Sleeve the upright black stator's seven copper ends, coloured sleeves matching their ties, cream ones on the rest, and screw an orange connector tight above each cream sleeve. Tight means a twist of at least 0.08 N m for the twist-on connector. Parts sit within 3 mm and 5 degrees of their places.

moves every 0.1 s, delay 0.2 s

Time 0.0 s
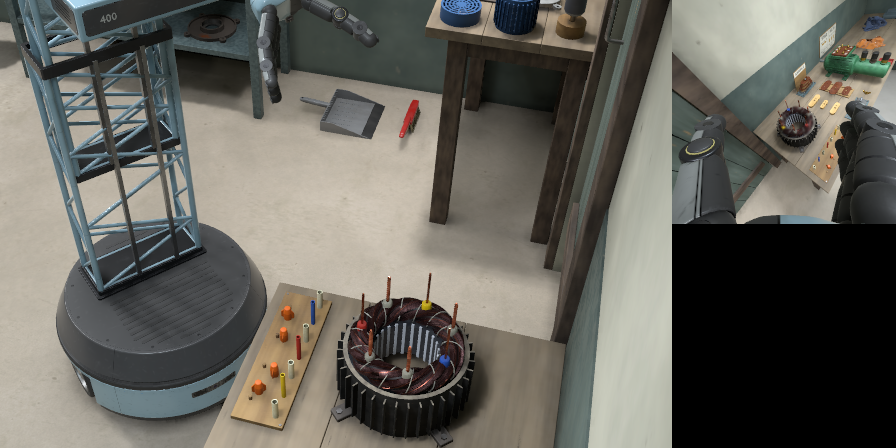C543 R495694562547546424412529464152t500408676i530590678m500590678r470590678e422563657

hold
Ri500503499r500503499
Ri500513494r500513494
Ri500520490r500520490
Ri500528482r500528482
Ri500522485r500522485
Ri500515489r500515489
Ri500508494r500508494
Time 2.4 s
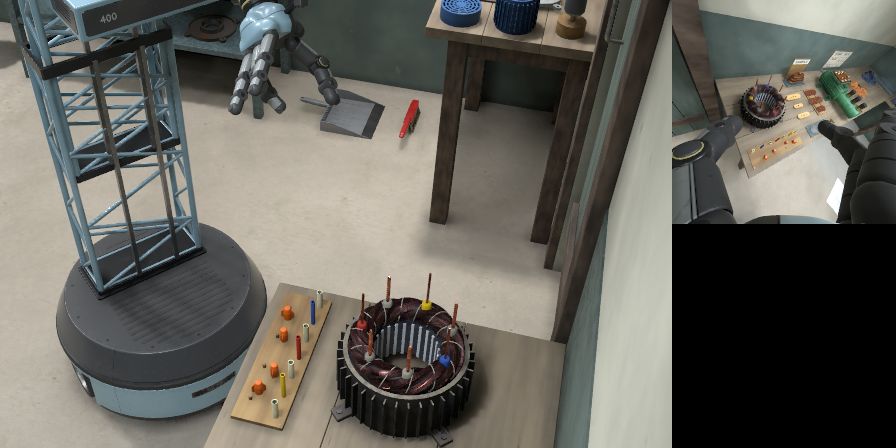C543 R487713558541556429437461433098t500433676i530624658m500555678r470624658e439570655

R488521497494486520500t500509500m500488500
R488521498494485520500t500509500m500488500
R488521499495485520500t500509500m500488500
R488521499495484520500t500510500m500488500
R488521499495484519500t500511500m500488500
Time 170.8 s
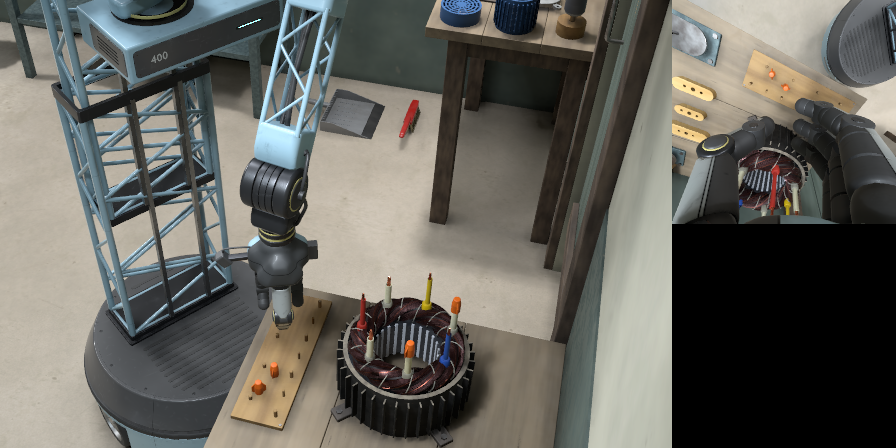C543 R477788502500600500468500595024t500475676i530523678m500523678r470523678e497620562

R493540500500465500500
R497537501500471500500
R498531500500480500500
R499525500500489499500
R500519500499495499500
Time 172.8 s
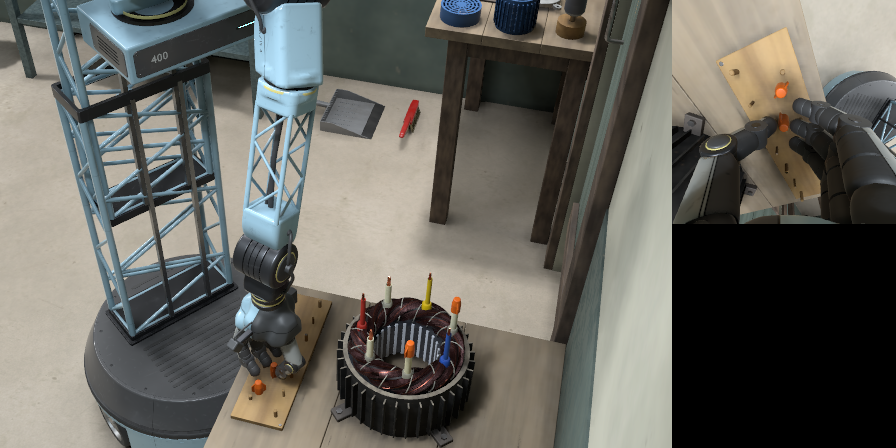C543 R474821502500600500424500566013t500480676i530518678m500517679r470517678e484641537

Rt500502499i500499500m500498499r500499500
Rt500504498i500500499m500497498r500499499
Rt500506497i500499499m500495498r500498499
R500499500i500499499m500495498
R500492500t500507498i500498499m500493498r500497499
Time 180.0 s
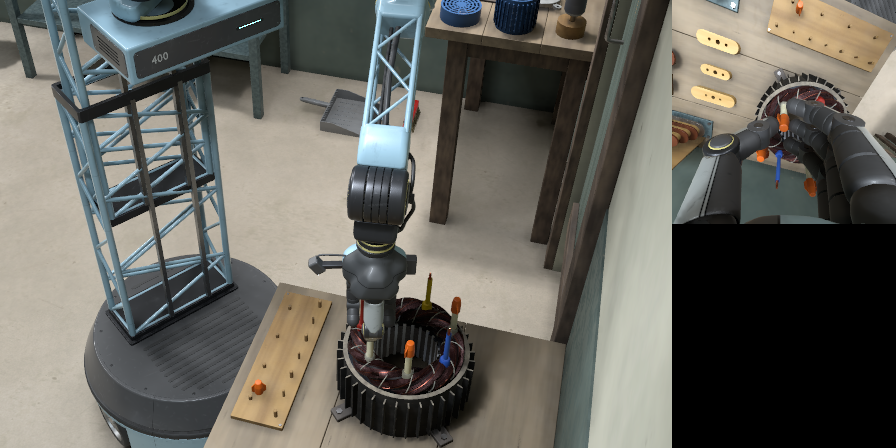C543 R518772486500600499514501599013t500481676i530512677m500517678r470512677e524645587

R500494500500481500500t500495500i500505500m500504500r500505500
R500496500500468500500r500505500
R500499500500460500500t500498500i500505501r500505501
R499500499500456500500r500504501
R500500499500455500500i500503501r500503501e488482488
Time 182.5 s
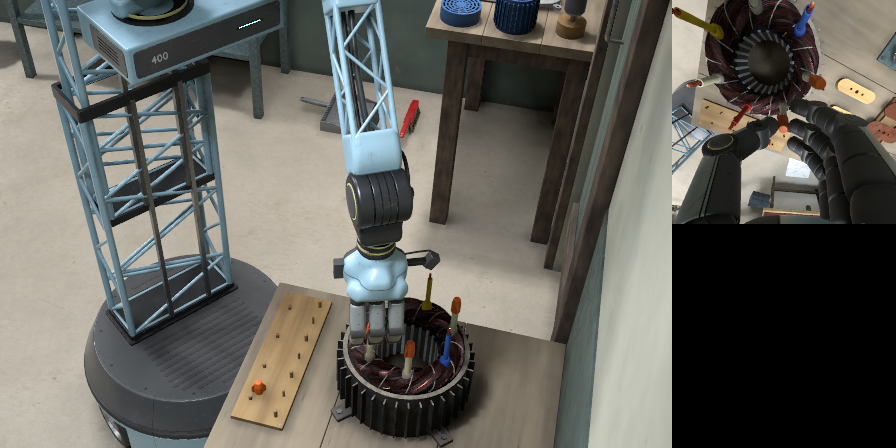C543 R518773486500600499509499400013t500480676i530515678m500517678r470516678e494618560

R500501499500504500500t500509496i500497499m500496498r500497499
R500501499500518500500i500497499m500496498r500497499
R500501499500533499500m500496499
R500500499500545499500
R499500499500550500500i500499500m500495499r500499500
R500501499500551500500
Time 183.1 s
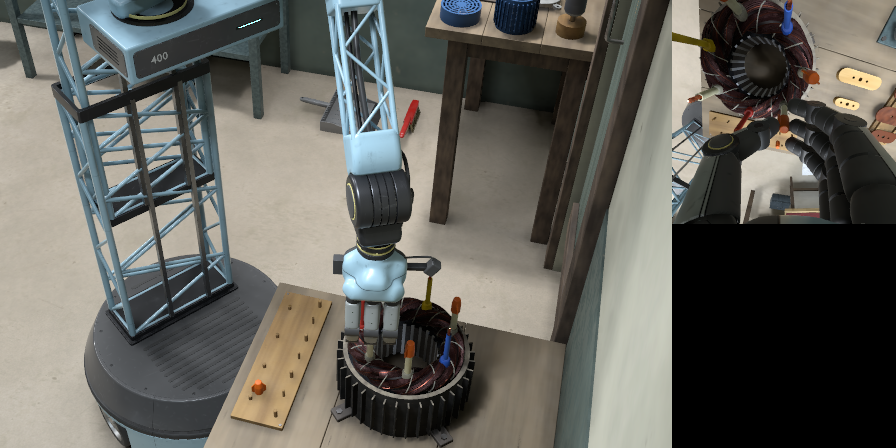C543 R518773486500600500477500403011t500482675i530513676m500517677r470513676e498620563

R500501500499551500500
R499500500499551500500
R499500500500550500500t500507498
R499500500500549499500
R499501500500548499500m500494498
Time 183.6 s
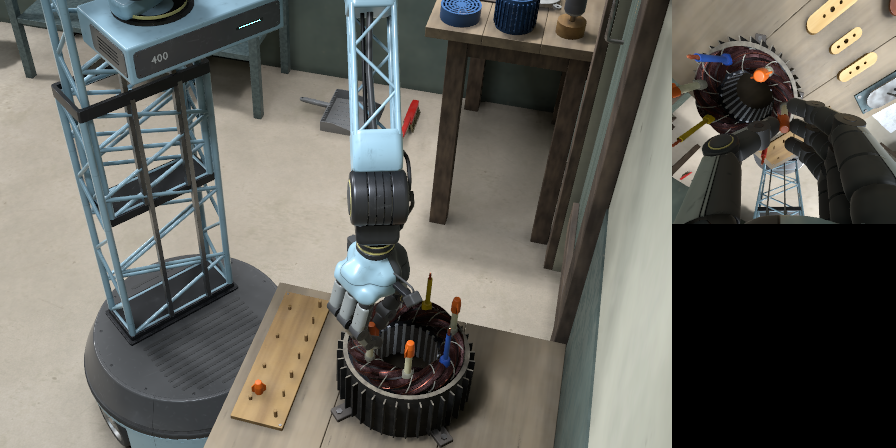C543 R518773486500600499406500467011t500483675i530512676m500517678r470512676e508626572

R500501500500547500500i500499500e518517516
R500501500500546500500t500508497r500499500
R500501501500545500500
R499501501500545500500m500493498
R499501501500545500500
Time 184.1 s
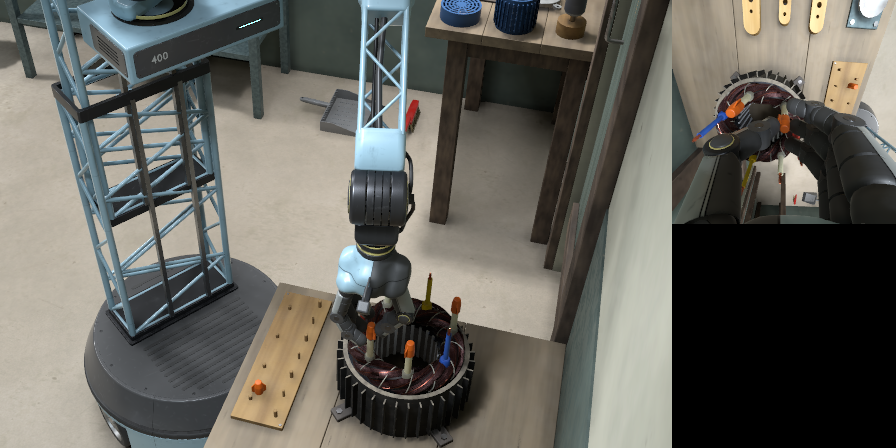C543 R518773486500600499409501543011t500483675i530511676m500517678r470512676e516634579

R500501501500545500500
R500501501500544500500
R500501501500544500500
R500501502500543500500
R500501501500543499500
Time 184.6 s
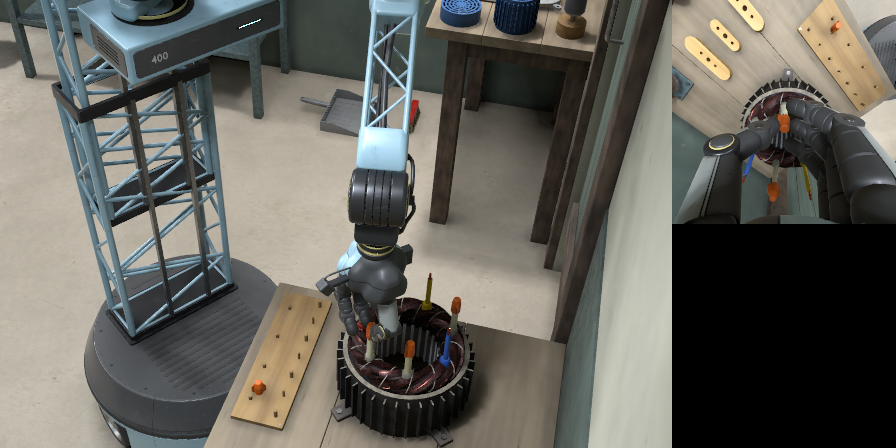C543 R518773486500600499477501597011t500483675i530511676m500517678r470512676e521642584

R500501501500543499500
R501501502500544500500
R501501502500544500500
R501501501500543500500
R501501501500543500500
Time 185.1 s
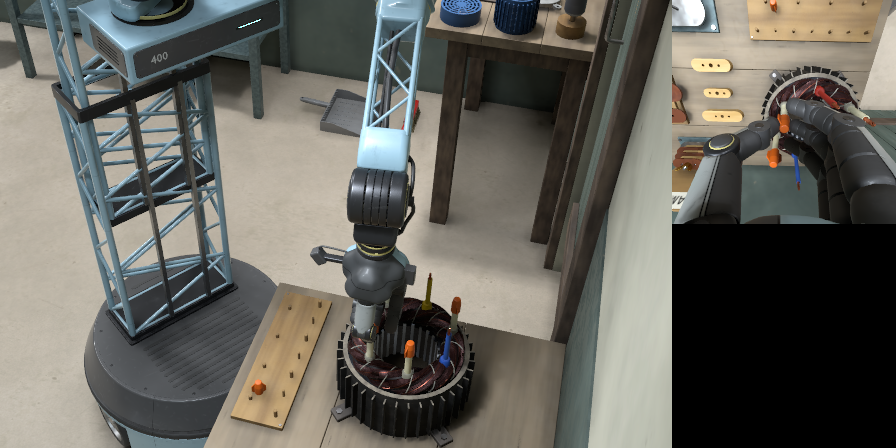C543 R518774486499600499553501585011t500483675i530511676m500517678r470512676e525648587

R501501501500543500500
R501501501500543499500
R501501501500543499500
R501501501500544500500
R502501501500544500500
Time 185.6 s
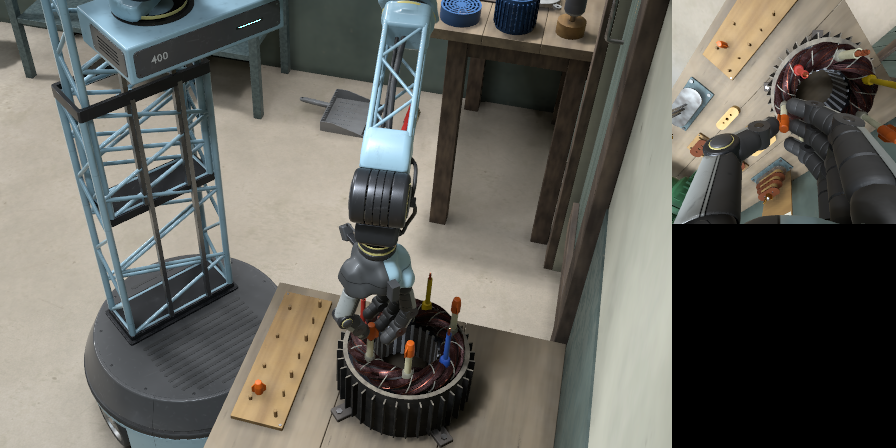C543 R518774486499600499597501522011t500483675i530511676m500517678r470512676e527654590

R502501501500543499500
R501501500500543499500
R501501500500543499500
R501501500500543500500
R501501500500544500500
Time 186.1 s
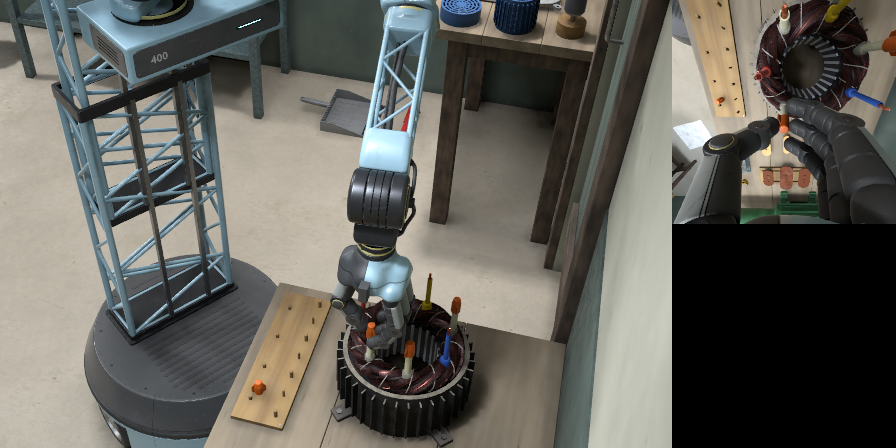C543 R518774486500600500584500446011t500483675i530511676m500516678r470512676e529658591

R501501500500544499500t500504499m500497499e503511504
R501501500500543499500t500499500m500499500
R501501500500541500500i500501500m500501500r500501500
R501501500500534500500t500499500
R500500500500522500500t500499500i500502500m500501500r500502500
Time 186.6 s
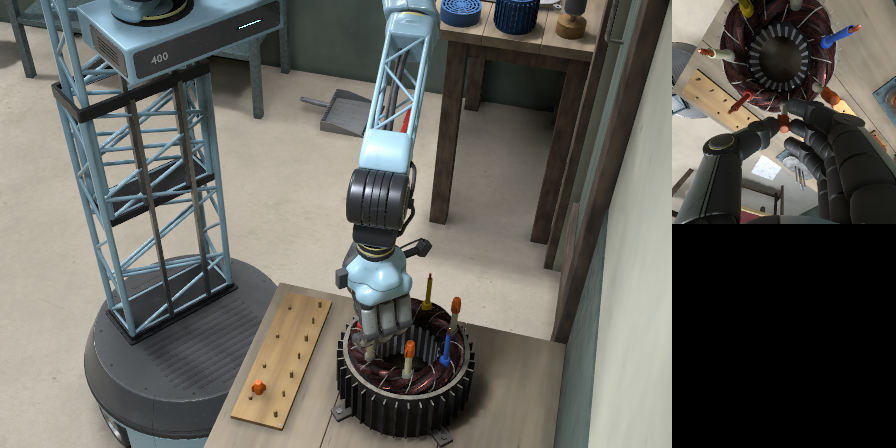C543 R518774486500600500529500404012t500482675i530511676m500517678r470512676e530663593

R500496500500504500500t500499500i500502500m500501500r500502500
R500492500500488500500t500497500i500504500m500504500r500504500
R500493500500472500500t500497500
R499497500500462500500i500505501m500502500r500505501
R500500500500457500500i500505501r500505501
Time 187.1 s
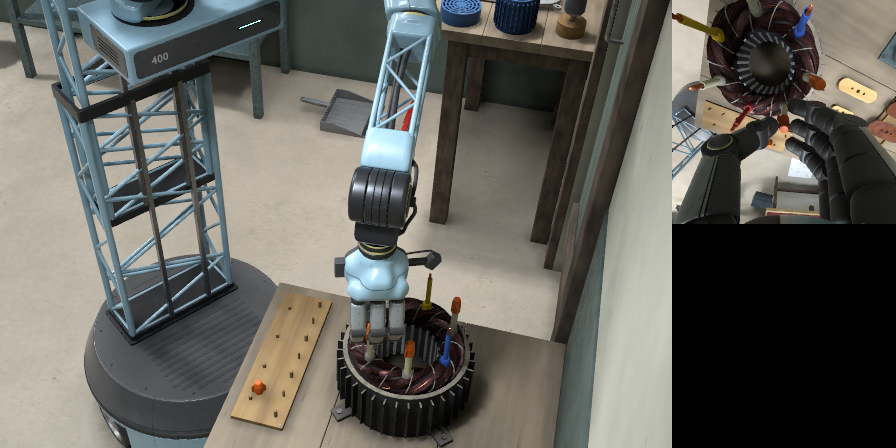C543 R518772486500600500516500401017t500479676i530514676m500520678r470515676e530661593

R500500500500457500500t500499500
R500500500500457501500i500503501r500503501e499496499
R500499500500457501500i500502501
R500500500500456500500
R500500500500456500500
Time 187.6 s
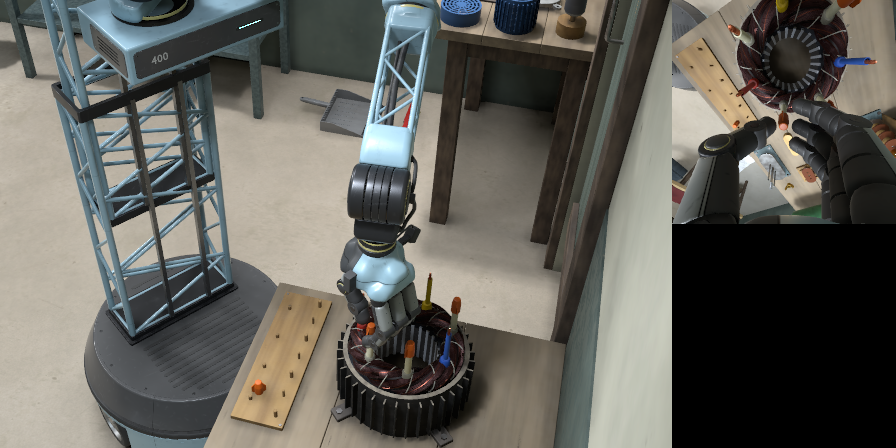C543 R518772486499600499580500440021t500477676i530520677m500521678r470520677e529658592

R499500500500457501500
R500499500500457501500
R500499500501457500500
R499500500500457500500
R500500500500457500500
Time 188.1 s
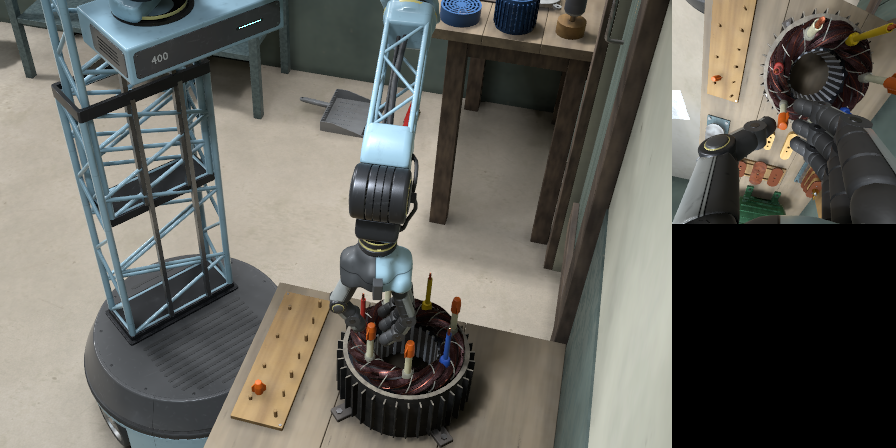C543 R518772486499600499599501516021t500477676i530520678m500521678r470520678e527652590

R500500501500456501500e497492498
R500499500500456501500
R499500500500457501500
R499499499500457500500
R500500501500457500500e491483491
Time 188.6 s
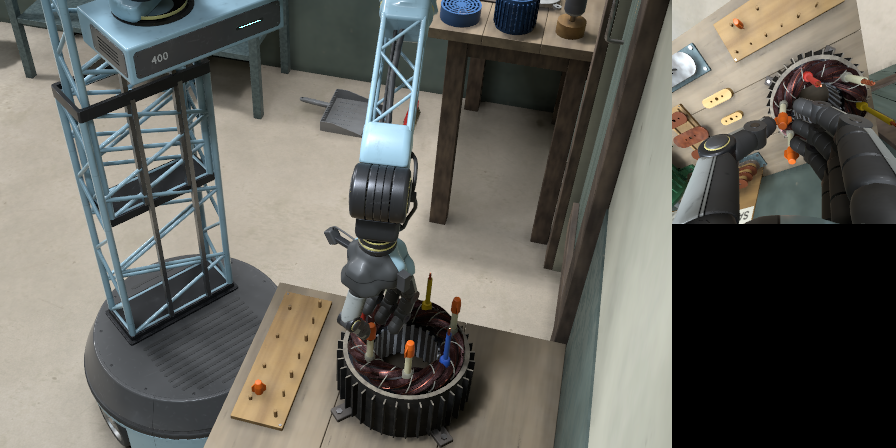C543 R518772486499600499558501581021t500477676i530520678m500521678r470520678e525647588

R500500500500457500500
R500499500500457501500
R499500500500456501500
R500500500500456500500
R499500500500455500500
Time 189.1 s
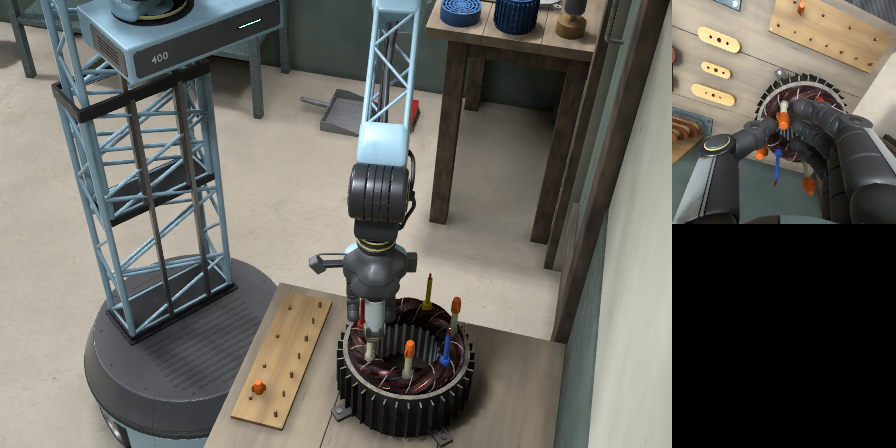C543 R518772486499600499475501597021t500477676i530520678m500521678r470520678e520639584

R500499499500455500500
R500499500500455501500e487484488
R500499500500455501500
R499500500501454500500
R499500499501454500500
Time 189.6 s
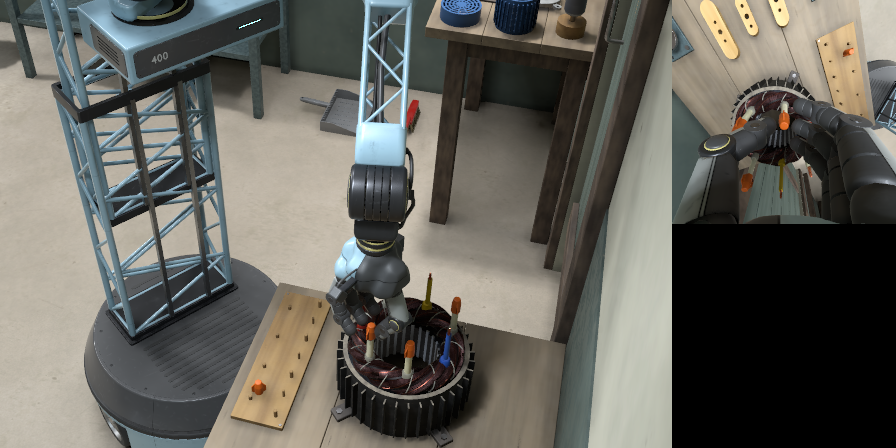C543 R518772486500600499416501555021t500477676i530520678m500521678r470520678e514631578

R500500499500453500500
R500499500500453500500
R499499500500453501500
R499500500500452501500
R500500500500451500500
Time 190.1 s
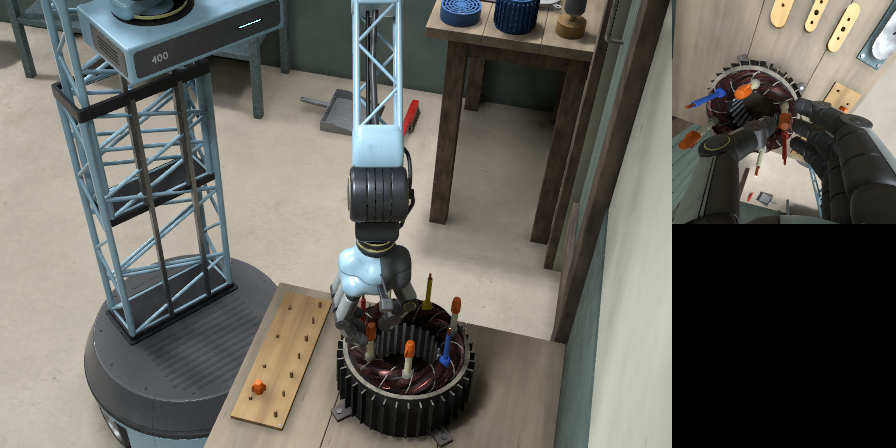C543 R518772486500600499404500473021t500477676i530520678m500521678r470520678e506624571

R500500500500450500500
R500499499500450500500
R500500500501449501500
R500501500501449501500i500499500
R500504500500458500500t500504500i500496500m500496500r500497500
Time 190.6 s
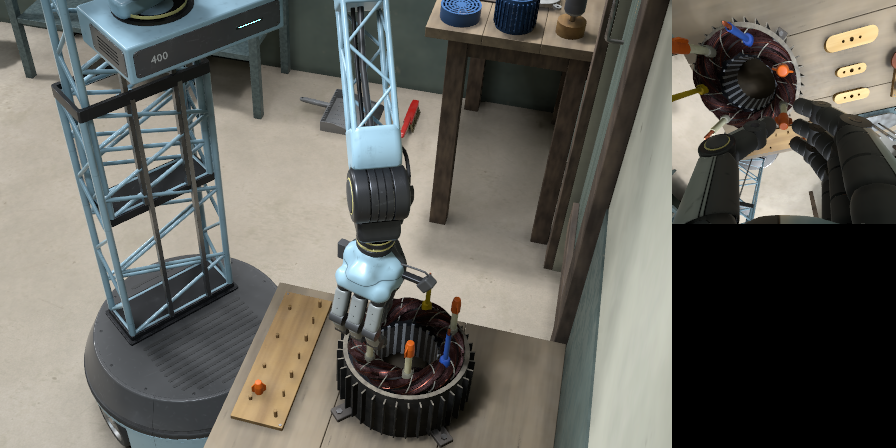C543 R518772486500600499462499408021t500477676i530520678m500521678r470520678e497619563

R499507500500471500500t500505500i500495500m500495500r500496500
R499506500500485500500i500495500m500495500r500496500
R500503500t500505500i500496500m500495500r500496500
R500501500500499500500t500501500i500499500m500499500r500501500
R500501500t500504498i500499499m500498499r500499499
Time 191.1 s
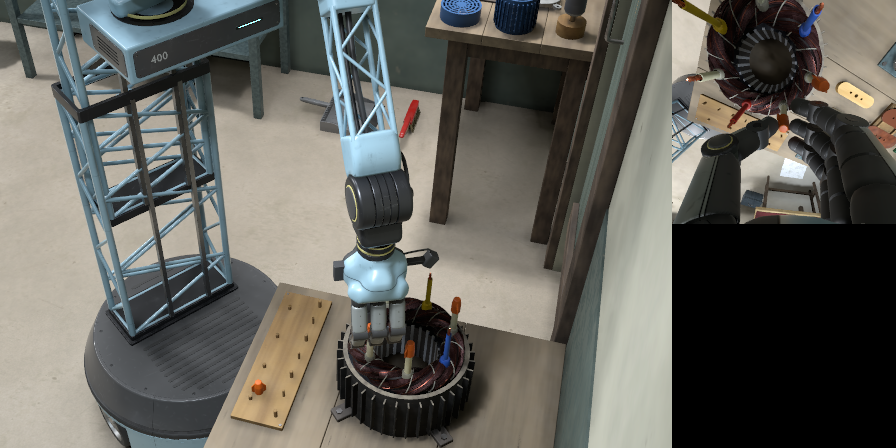C543 R518774486500600499517499401013t500481676i530515678m500517678r470517678e492618558

R500501500500501500500t500507497i500498499m500496498r500498499
R500501500500513500500t500509497i500497499m500495498r500497499
R500500500500529499500t500509497i500497499r500496499
R501500500500542499500m500494498
R500500499500549500500i500498499
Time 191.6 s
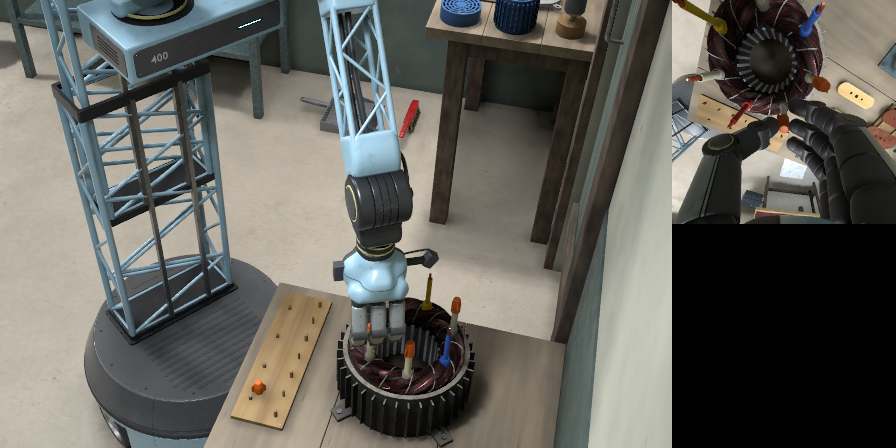C543 R518774486500600500505500400011t500482675i530513677m500517678r470515677e494619560

R500500499500551500500m500493498
R500500500500551500500
R500500500499551500500
R500500500499550500500e516510514
R500501500499549500500m500492497
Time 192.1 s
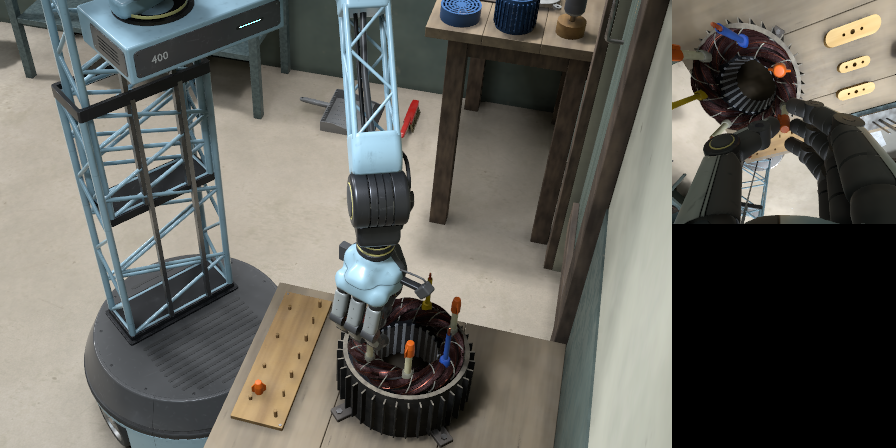C543 R518774486500600500426500433011t500483675i530511676m500517678r470512676e504624568

R499501500500548499500
R500500500500547499500e520518517
R500500500500547500500
R500500501500547500500
R500500501500546500500
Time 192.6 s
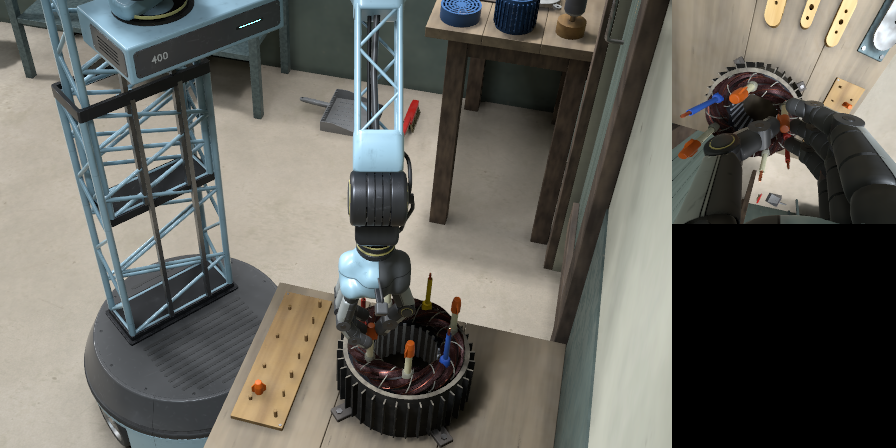C543 R518774486500600499401500514011t500483675i530511676m500517678r470512676e513631576

R500501501500545500500
R500501501500545500500
R500500501499545500500
R500500501500545500500
R500501501500545500500t500505498m500495498e511517511
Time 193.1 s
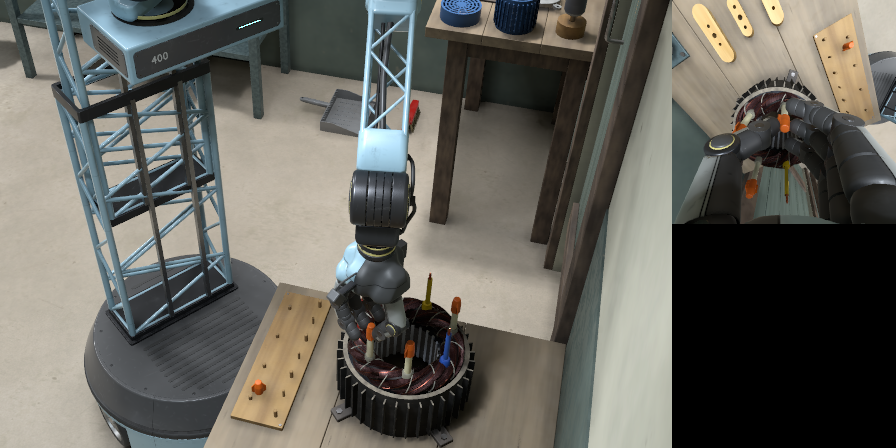C543 R518774486500600499452501587011t500483675i530511676m500517678r470512676e519639582

R500501502500544499500t500501500m500499500e512519512
R500501502500543499500t500499500i500501500m500501500r500501500
R501501501500537500500e511521511
R500501501500527500500t500500499i500502500m500502500r500502500
R501498501500511500500t500500499i500502500m500502500r500502500
